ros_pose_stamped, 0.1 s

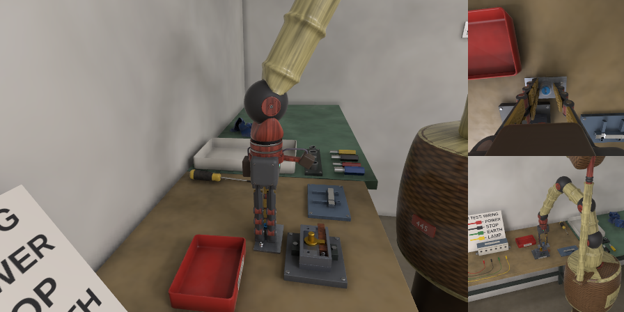R 561 -67 28, 0 0 -100, -46 -89 0, 34. Camera 753 448 412, -22 -91 -36, -97 25 -4
pose: {position: {x: 0.5609, y: -0.0667, z: 0.0281}, orientation: {x: 0.972, y: -0.234, z: -0.002, w: 0.002}}
gripper: {position: 0.0342}

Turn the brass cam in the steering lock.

pose: {position: {x: 0.5610, y: -0.0667, z: 0.0339}, orientation: {x: 0.972, y: -0.234, z: -0.001, w: 0.002}}
